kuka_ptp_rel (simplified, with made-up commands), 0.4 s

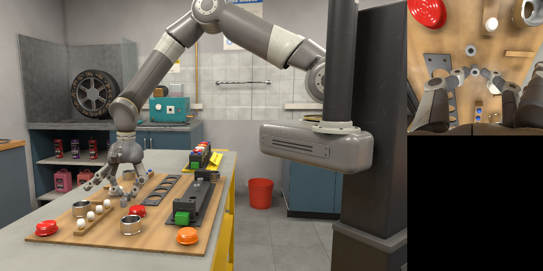R joints -34 52 12 90 -26 43 -6, 513 413 43, 3 3 -100, 67 74 4, 23, tips 0 -24 176, 30 124 157, 0 22 178, -30 124 157. Torso joints 859. Base. Camera -387 689 369, 83 -54 -15, -55 -84 -1

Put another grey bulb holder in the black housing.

PTP_REL {A1 0.01, A2 -0.01, A3 0.01, A4 -0.03, A5 -0.01, A6 0.06, A7 -0.03}
GRIP(3.1)
SET_thumb({thumb_x 0.0, thumb_y 4.2, thumb_z -1.4})
SET_index({index_x 0.0, index_y -1.4, index_z 0.7})
SET_middle({middle_x 0.0, middle_y -6.4, middle_z -1.8})
SET_ring({ring_x 0.0, ring_y -1.4, ring_z 1.4})
